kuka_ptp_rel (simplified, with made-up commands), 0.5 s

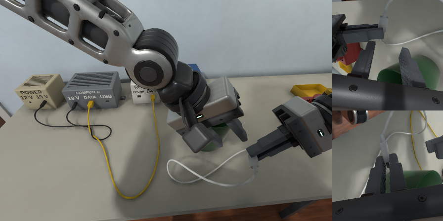R joints 95 64 -97 115 -45 66 -147, 343 -127 919, -26 68 -68, 0 71 71, 8. L joints 137 21 -126 126 114 -15 88, 336 -62 961, 13 -65 -74, 4 75 -66, 38. Torso joints 315. Base. Head 12 41. Camera 122 18 1196, 74 16 -65, 21 -98 0

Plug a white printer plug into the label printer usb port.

R: PTP_REL {A1 0.04, A2 -0.05, A3 -0.01, A4 0.05, A5 -0.04, A6 -0.05, A7 0.10}
R: GRIP(0.0)
L: PTP_REL {A1 11.50, A2 -15.13, A3 -9.87, A4 3.30, A5 1.45, A6 21.26, A7 10.99}
L: GRIP(40.7)
